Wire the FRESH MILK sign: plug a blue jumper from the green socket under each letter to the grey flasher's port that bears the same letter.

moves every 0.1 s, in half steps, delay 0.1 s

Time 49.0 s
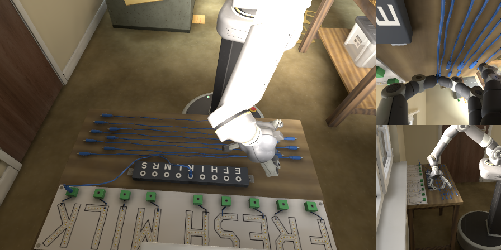C555 R570649327563577509504485599003t500484659i530598675m500510661r470597675e555515371

R494476488500500503500i500498500
R482452480500500510500
R460434474498496523500i500500499
R434428473496494537500t500513492m500479486
R411438477498494545500t500515490m500476483
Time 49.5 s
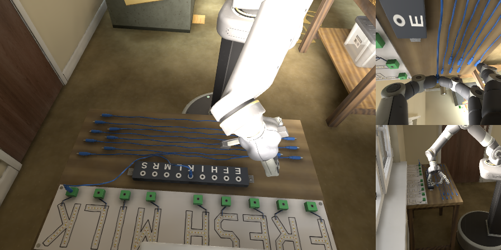C555 R561635322549587509504487599003t500484659i530594676m500510661r470595676e560506378

R399452480497494549500t500517488i500500501m500473479
R396466485496496554500t500520486m500470476
R398478489498496555500t500522484m500467472
R402488490498496555500t500523482m500464469
R405496489497496557500
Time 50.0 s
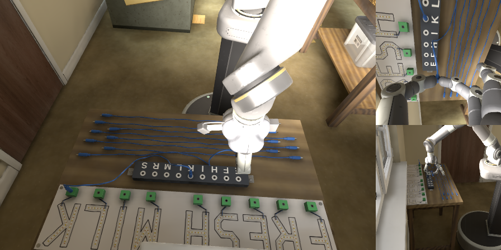C555 R532627318503600508505492600003t500485659i530595677m500511661r470595676e572502383

R410504493497496557500
R419508494497498557500
R424516493497498557500
R433522492497498557500
R441528493498500555500
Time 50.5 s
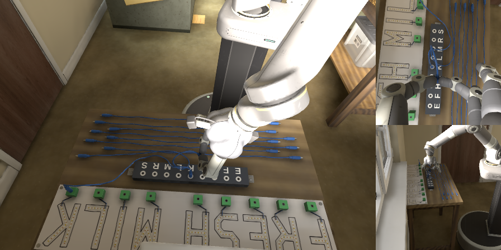C555 R510629316458590505506497600003t500485659i530594677m500510661r470595676e587510379

R450530492498500552500e592610470
R463534491497498547500e582616474
R474538492498500540500e574620481
R480540493499500533500e562620488
R486546495499500519500t500525482m500463469e539596490
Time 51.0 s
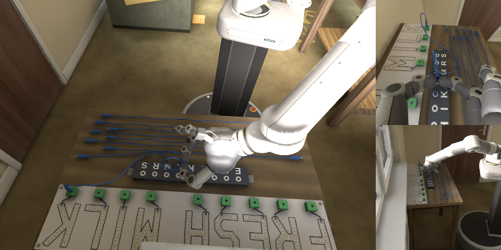C555 R498638313423563504507501600003t500485659i530594677m500510661r470595676e612544371

R492544497500500507500t500523484i500499500m500465472r500499500e516562492
R497526500t500524483m500465471
Rt500521485i500497501m500468475r500497501
Rt500518488i500494502m500472480r500493503
Rt500515491m500477485
